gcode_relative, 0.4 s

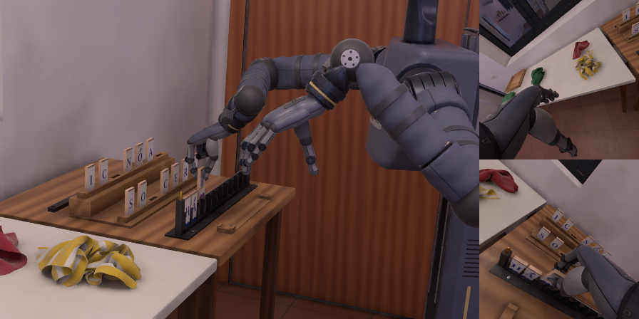R 519 -91 125, 2 -1 -100, 93 -37 2, 3, tips 15 37 124, 24 54 125, 6 55 125, -10 43 56, -22 42 51. L 381 438 293, 0 0 -100, -100 0 0, 96, tips 15 12 123, 21 -106 124, 4 -106 125, -13 -107 122, -28 -104 102. Base. Camera 515 1777 654, -5 -97 -25, -100 3 6

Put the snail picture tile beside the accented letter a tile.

T1 G91 G1 X1.2 Y0.8 Z-2.4 A0.5 B0.1 C-0.8 S0.0
